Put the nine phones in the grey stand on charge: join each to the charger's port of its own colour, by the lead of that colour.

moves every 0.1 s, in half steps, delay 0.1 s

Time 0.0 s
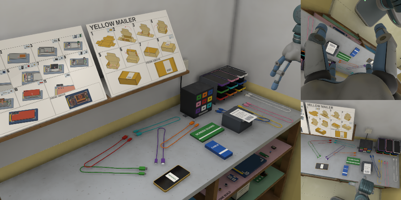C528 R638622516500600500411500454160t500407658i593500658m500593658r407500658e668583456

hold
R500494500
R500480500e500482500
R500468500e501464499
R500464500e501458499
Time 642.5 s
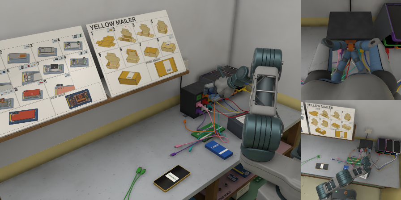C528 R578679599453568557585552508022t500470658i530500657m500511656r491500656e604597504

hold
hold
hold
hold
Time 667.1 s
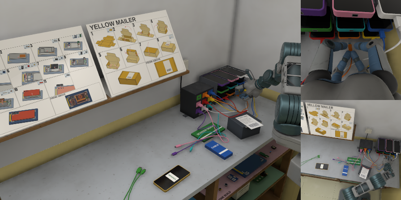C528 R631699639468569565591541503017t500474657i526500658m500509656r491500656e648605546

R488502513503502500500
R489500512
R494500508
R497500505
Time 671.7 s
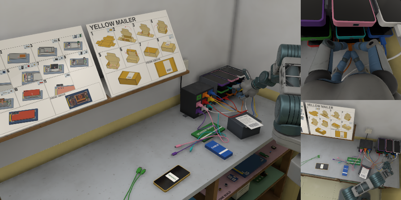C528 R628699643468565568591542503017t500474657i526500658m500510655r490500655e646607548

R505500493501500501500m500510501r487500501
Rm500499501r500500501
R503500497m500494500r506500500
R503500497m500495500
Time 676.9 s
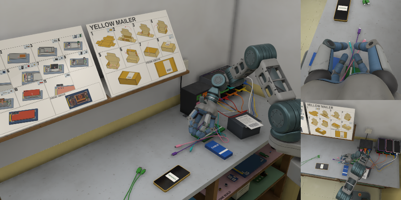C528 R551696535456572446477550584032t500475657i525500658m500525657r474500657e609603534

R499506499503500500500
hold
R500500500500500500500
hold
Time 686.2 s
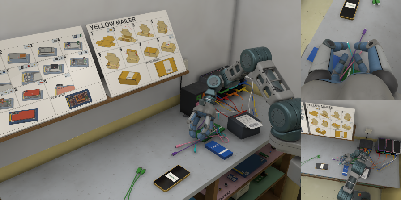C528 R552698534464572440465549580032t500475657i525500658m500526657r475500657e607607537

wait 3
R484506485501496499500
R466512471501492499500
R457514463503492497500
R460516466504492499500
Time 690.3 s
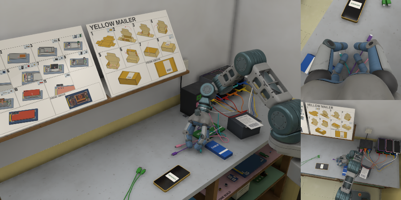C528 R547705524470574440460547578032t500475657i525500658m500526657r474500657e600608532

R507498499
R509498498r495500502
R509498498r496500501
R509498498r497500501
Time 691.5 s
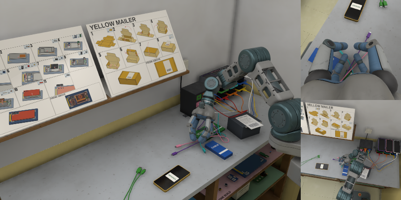C528 R552699531470573438460549577032t500475657i525500658m500526657r473500658e605607536

R501498507499500501500
hold
hold
hold
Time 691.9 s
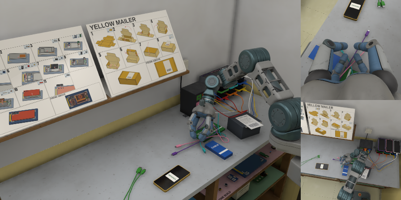C528 R553698533469572438459549577032t500475657i525500658m500526657r474500658e606608538

hold
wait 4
R505502488507502496500
R510506475516502491500
R514510461523502487500
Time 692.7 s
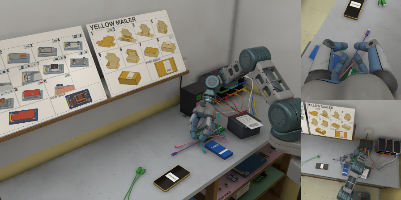C528 R553698532470574440461547579032t500475657i525500658m500526657r474500658e605606536

R518512460528502486500
R519514467525502486500
R514518477519500488500
R508522485512500492500
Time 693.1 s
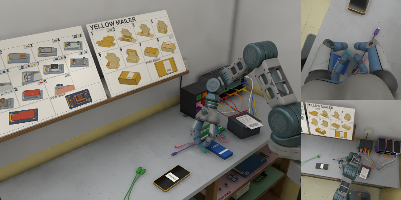C528 R557702524476586455466536587032t500475657i525500658m500526657r474500658e603595519

R505522490509500495500
R499518493507500496500
R493512495504500496500
R488508495503500497500
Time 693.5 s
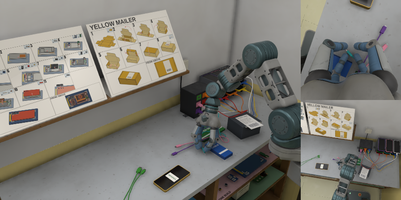C528 R558706523479589460467532589032t500475657i525500658m500526657r474500657e601594514

R483504496
R479500497
R479500500
R480500502
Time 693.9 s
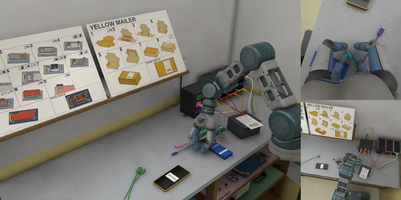C528 R554707522480590461467531589032t500475657i525500658m500526657r475500657e599595514

R480498502
R480498502
R480496502
R481494503
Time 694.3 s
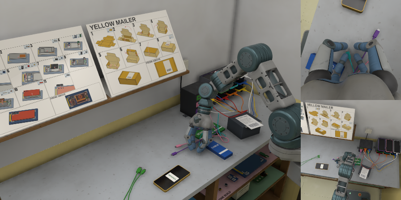C528 R550706522480590461467531589032t500475657i525500658m500526657r475500657e597596514

R481494506
R483492507499500501500
R485488508496500504500
R494480511488500508500
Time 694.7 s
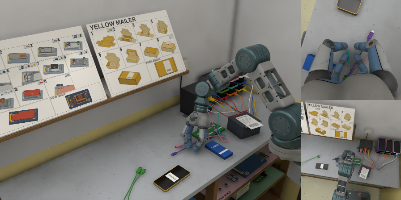C528 R546705524480589460467532589032t500475657i525500658m500526657r474500657e595597514

R506474519480500510500
R522476534474500513500
R531480544472500514500
R530486540475500514500
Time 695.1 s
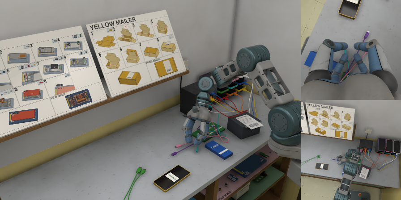C528 R548700529473581448464542584032t500475657i525500658m500526657r474500657e599601524

R524490530481500512500
R515494516488500508500
R508498509493500504500
hold
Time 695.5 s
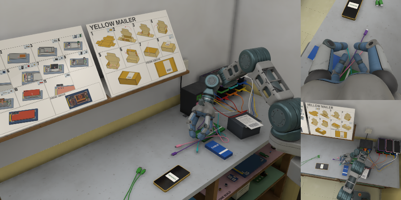C528 R552697534468572439461549578032t500475657i525500658m500526657r474500657e605607537

hold
hold
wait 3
R500498500
hold
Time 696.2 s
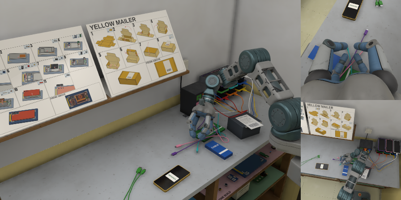C528 R552697534468572438461550578032t500475657i525500658m500526657r474500657e606608538

R500500500500498500500t500504500i495500500m500496500r505500500
R500508497501492499500
R501514492501486499500t500504500i495500500m500496500r505500500
R499512493503488500500t500504500i495500500m500496500r505500500
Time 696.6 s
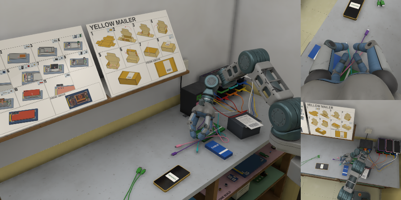C528 R552698534471572437458549576026t500478657i522500658m500523657r478500657e605609539

R500504497503492500500t500504500m500496500r504500500
R502510493501486499500t500501500i499500500m500499500r501500500
R502522487501476499500t500508496i487500494m500488494r512500494
R499528487504476499500t500501500i499500500m500498500r501500500
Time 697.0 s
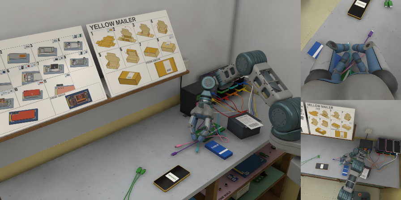C528 R553701532477573436451548572019t500481657i518500658m500519657r482500657e603611539

R499524487504480499500t500507497i489500495m500490495r511500495
R501520489503488500500t500512494i481500489m500482490r519500489
R499522493t500498502i504500502m500503502r496500502
R499520496t500495503
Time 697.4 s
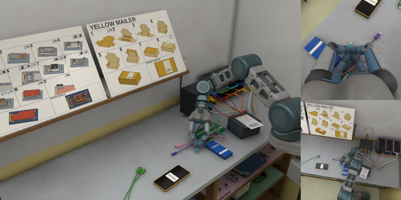C528 R553706530485574435442547567004t500488654i509500654m500511654r491500654e599615539

R499516496
hold
R500504500m500503502
Ri501500500r496500502
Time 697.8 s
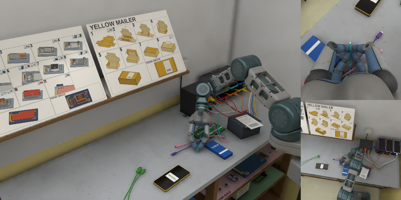C528 R553708529485575435442547567012t500483657i516500657m500515656r486500656e598616538

Rm500504502
Rm500505503r495500503
Rr494500503
Rt500490500i510500500m500489497r511500497
Rt500489500m500487495r514500495
Ri510500500m500486495r514500495
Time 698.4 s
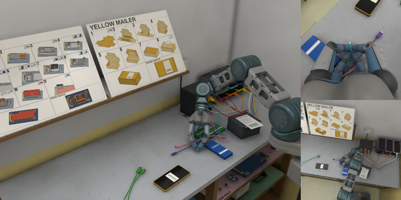C528 R553708529485575435442547567013t500481657i518500657m500513656r487500656e598616538

Rm500484492r516500492
Rr515500492
Rm500485492
hold
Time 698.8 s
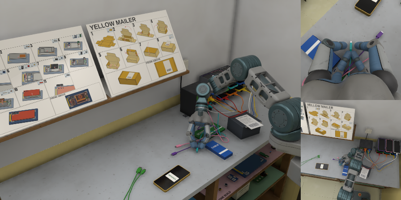C528 R553709529485575435442547567019t500472657i528500657m500510657r490500657e598616538

hold
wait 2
R500498497
R500494497
R499492499
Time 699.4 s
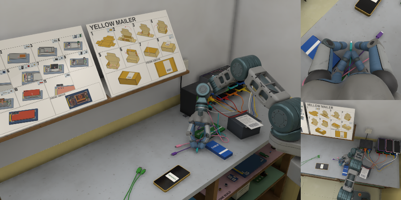C528 R553708529485575435442547567019t500472657i528500657m500510657r490500657e598616538

R500490500
R501492501
R500494500r515500492
R500496500m500485492
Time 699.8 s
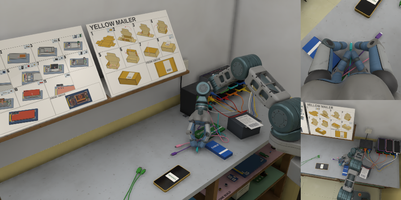C528 R553707529485575435442547567019t500472657i528500657m500510657r490500656e598615538

hold
hold
Rm500495497r511500492
Rm500491494r514500491
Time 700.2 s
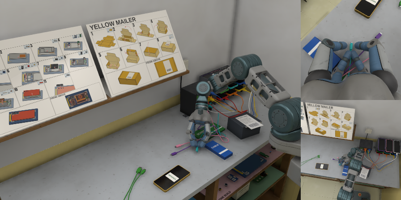C528 R553706529485575435442547567019t500472657i528500657m500510657r491500657e598615538

Rm500487492
Rm500483490
Rm500480488
hold
Rr513500491
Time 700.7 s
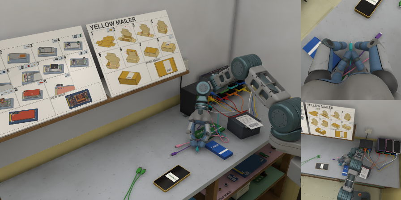C528 R553706529485575435442547567020t500472657i528500657m500511657r491500656e598615538

hold
hold
R500502500
R500506500
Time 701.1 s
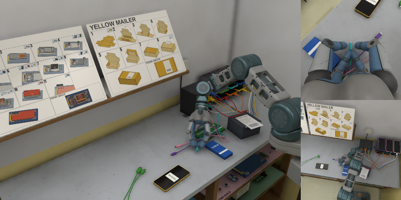C528 R553706529485575435442547567019t500472657i528500657m500511657r491500655e598615538

R500506500
R497506500
R496504501
R496504501
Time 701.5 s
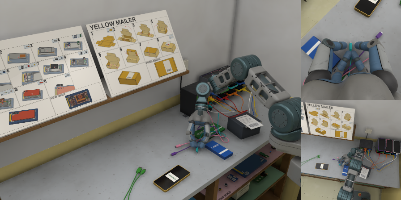C528 R552708529485575435442547567019t500472657i528500657m500511657r491500655e598616538

R496502501
R493502501
R493504501
R493506501
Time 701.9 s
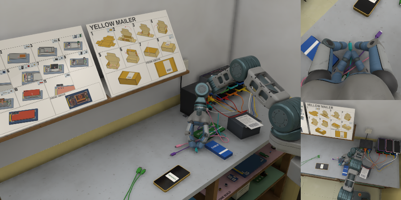C528 R551708530485575435442547567019t500472657i528500657m500510657r491500655e598617539

Rm500491495
R496506501m500487492
Rm500483489
Rm500481488
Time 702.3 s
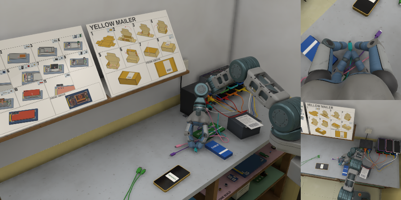C528 R551709530486575435442547567019t500472657i528500657m500510657r491500655e597618539

R497504500500500500500
hold
hold
R500500500
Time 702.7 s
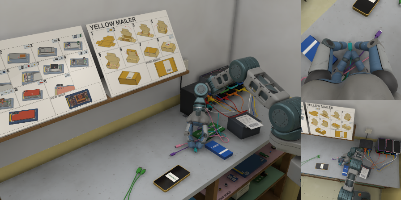C528 R550709530486574435442547566019t500472657i528500657m500510657r491500655e597619539

hold
hold
hold
hold
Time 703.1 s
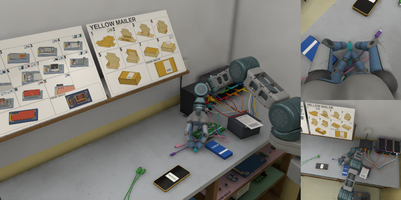C528 R550709530486574435442547567019t500472657i528500657m500511657r491500655e597618539

hold
hold
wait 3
R499504499
R497506500
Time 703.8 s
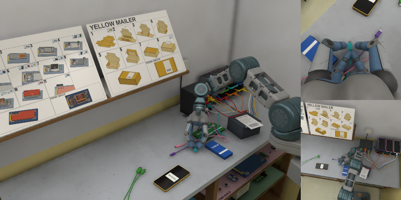C528 R550709530486574435442547567019t500472657i528500657m500510657r491500655e597618539

R497506500m500493497
Rm500489495
Rm500485494
hold
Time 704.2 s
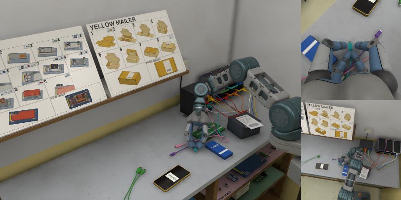C528 R550709530486574435442547566019t500472657i528500657m500511657r491500655e597619540

Rm500485493
R500500500m500483490
Rm500481488
hold
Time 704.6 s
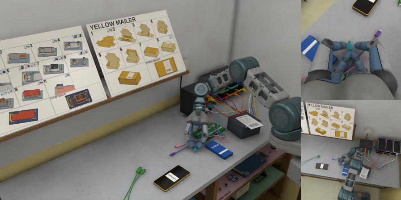C528 R550709530485574435442547567018t500472657i528500657m500509657r490500655e597619540

hold
hold
hold
hold
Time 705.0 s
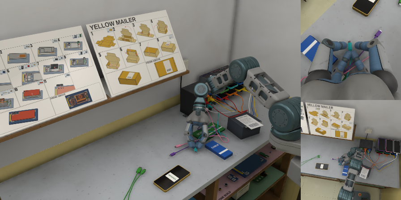C528 R550709530486574435442547567018t500472657i528500657m500509657r490500655e597618539

hold
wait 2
R497502500
R497504500
R497506500
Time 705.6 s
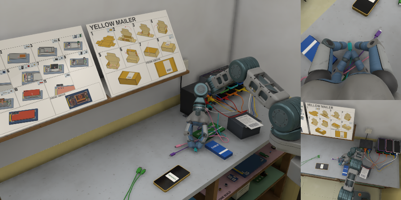C528 R550709530486574435442547567018t500472657i528500657m500509657r491500655e597619540

R496506501m500493495
R494506500m500491493
R496506501m500489492
Rm500486491
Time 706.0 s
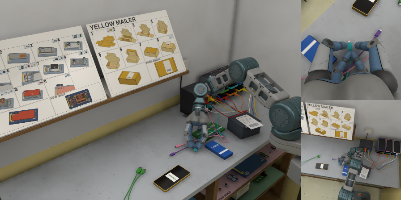C528 R550709530486574435442547566018t500472657i528500657m500509656r491500654e597619540

R500500500m500484489
R500500500m500482489
Rm500483490
Rm500484491
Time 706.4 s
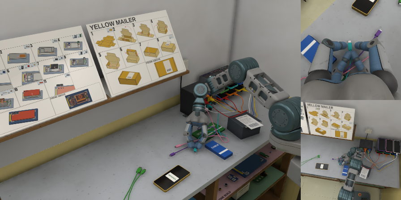C528 R550709530486574435442547567017t500472657i528500657m500508655r491500654e597619540

hold
hold
Rt500502500i498500500m500493497r502500499
Rt500509500i492500500m500503501r495500502
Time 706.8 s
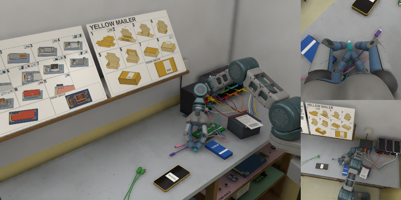C528 R550709530486574435442547567017t500472657i528500657m500508656r491500655e597619540

R500498497497498500500t500509496i486500494m500490494r508500496
R499498493496498501500t500520489i469500482m500471480r527500482
R499498490t500529480i457500466m500456461r542500464
R499498487t500525483i463500470m500455458r544500460
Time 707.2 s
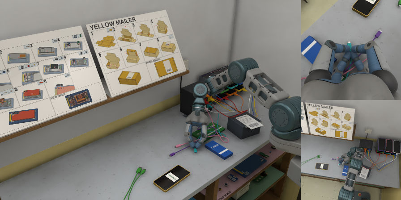C528 R550709529486573433441548565001t500487651i511500650m500507655r491500655e597620540

R501502489t500519487i469500474m500455455r544500458
R499506493t500490508i510500508m500503501r495500502
R500506497
Rt500492507i509500507m500503501
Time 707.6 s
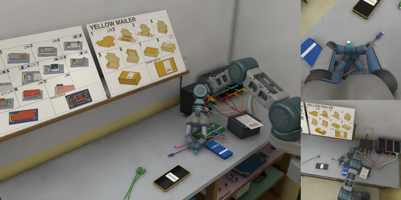C528 R550709527486573433441548565001t500487653i511500652m500507657r491500656e596619539

Rt500498503i503500504m500510501r492500502
Rm500512501r491500502
Rm500514502r490500503
Rm500514503r489500504
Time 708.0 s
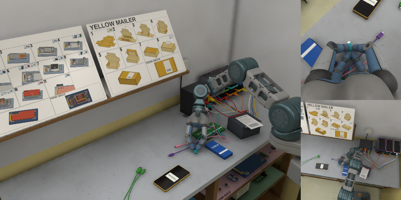C528 R550709527486573433441548565009t500482658i517500658m500511655r489500654e596619539

Rm500513504r488500505
Rm500513505r488500505
Rm500513505r487500505
Rm500514506r486500505
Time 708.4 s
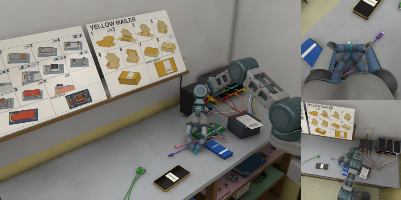C528 R550709527486573433441548565012t500482658i517500658m500514654r488500655e596619539

Rm500514507r485500506
Rm500515507r485500506
Rm500515507r484500506
R499508501m500516507r484500506
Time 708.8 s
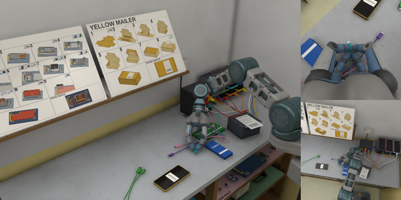C528 R550708527486573433441548565013t500482658i517500658m500514655r486500655e596619539

Rr483500507
Rm500517507r483500507
Rm500518507r482500507
Rt500491499i509500499m500488496r513500496
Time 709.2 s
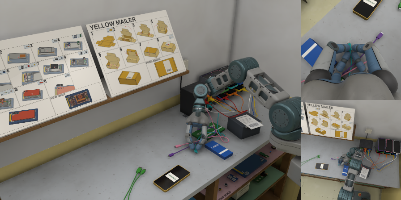C528 R550708527486573433441548565013t500482658i517500658m500515656r486500656e596619539

Rm500488497r512500497
Rt500493500i508500500
Rm501493498r506499498
Rm501494498r506499498
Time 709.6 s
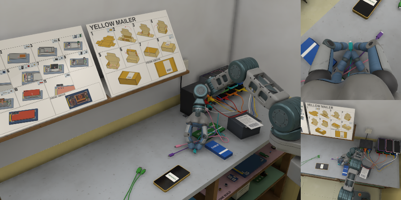C528 R550709528485573433441548565017t500474657i525500657m500510656r490500656e596619539

Rm501495498r506499498
hold
hold
hold
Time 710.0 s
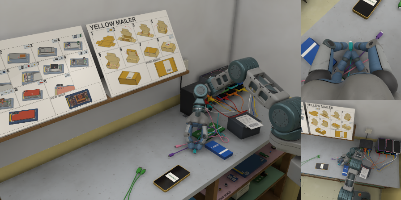C528 R550709528485573433441548565017t500474658i526500658m500510656r490500657e596619539

hold
Rm500485491r513500492
Rm500484490r514500491
hold
Rr513500492
Rr512500492
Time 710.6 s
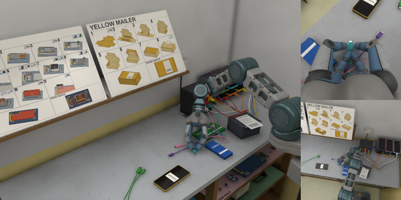C528 R550709528485573433441548565017t500474658i526500658m500510656r491500656e596619539

hold
hold
hold
Rm501485491
Rm501485491
